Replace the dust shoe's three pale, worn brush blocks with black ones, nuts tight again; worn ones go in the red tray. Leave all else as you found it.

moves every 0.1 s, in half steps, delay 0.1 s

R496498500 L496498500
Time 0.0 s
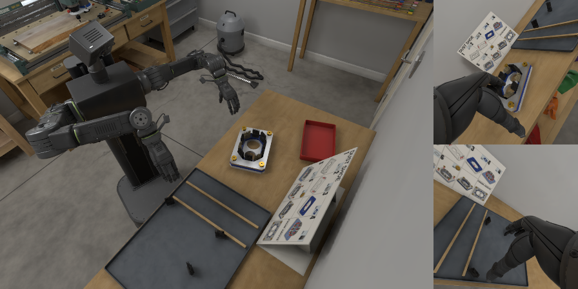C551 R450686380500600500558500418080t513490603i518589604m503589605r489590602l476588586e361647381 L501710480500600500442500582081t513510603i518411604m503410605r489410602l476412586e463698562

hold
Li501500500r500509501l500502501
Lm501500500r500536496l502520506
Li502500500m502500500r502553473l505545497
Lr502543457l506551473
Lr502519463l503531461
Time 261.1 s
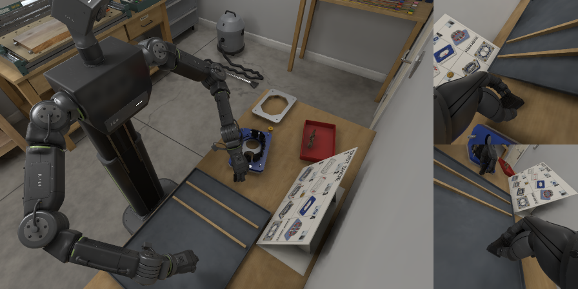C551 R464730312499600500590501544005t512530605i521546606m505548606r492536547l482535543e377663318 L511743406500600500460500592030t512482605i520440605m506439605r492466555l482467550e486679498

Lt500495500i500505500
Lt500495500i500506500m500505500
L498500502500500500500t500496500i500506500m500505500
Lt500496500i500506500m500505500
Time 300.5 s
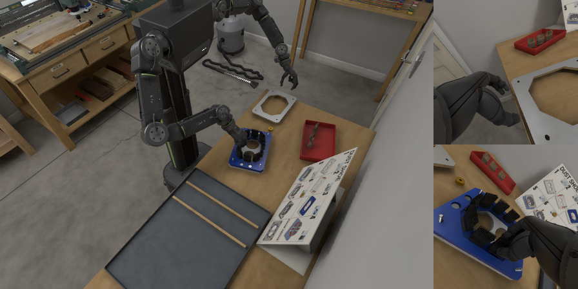C551 R515738447496600497592502461005t512529604i520546606m505548605r492536547l482535543e431682416 L588740551476590465413496549050t513492605i520429605m505429605r492466555l482467550e536650615

R496504498506500498500
R496504496506500498500
R496504496508500498500
R496504496508500498500
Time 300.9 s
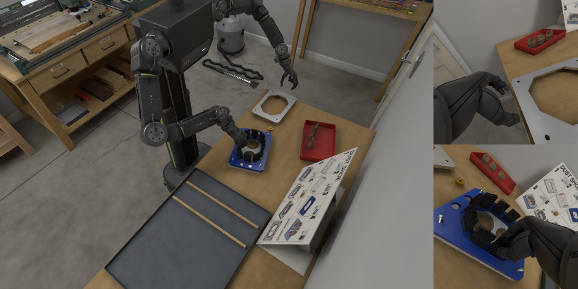C551 R515739446497600500592502461005t512529605i520546606m505548605r492536547l482535543e430682416 L588740551476590465413496549050t513492605i520429605m505429605r492466555l482467550e536650615

hold
hold
hold
hold
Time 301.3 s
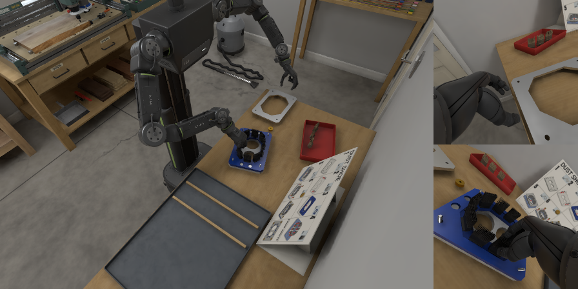C551 R515739446498600502592503461005t512529605i520546606m505548605r492536547l482535543e429682416 L588740551476590465413496549050t513492605i520429605m505429605r492466555l482467550e536650615

R496502498
R496504498
R496506496
R496506496
hold
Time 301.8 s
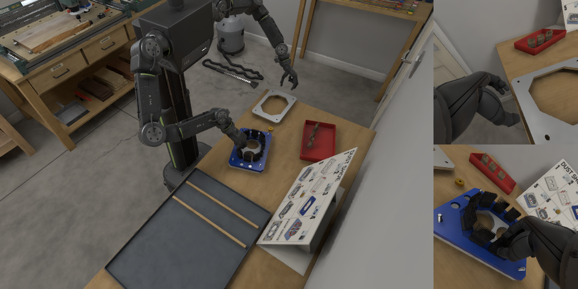C551 R514740446498600503592503461005t512529605i520546606m505548605r492536547l482535543e429682416 L588740551476590465413496549050t513492605i520429605m505429605r492466555l482467550e536650615

Rt502507498i499496499m499497499
Rt501502500i500499500m500499500 L496496500502500500500
Rt500499500i500501500m500501500
Rt500499500i500501500m500501500 L498496500
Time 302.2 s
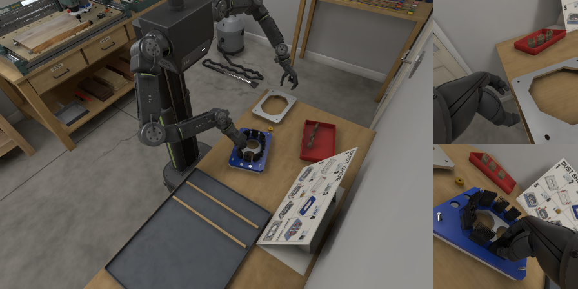C551 R514740445498600503592503461006t513528605i520547606m505548605r492536547l482535543e428682416 L587740551476591465413496549050t513492605i520429605m505429605r492466555l482467550e537650615

R498500500t500499500i500502500m500502500
R498490500t500498500i500503500m500503500
R498480500t500495500i500507500m500506500r500499501l500499501
R498466500t500490499i500513499m500511500r500500503
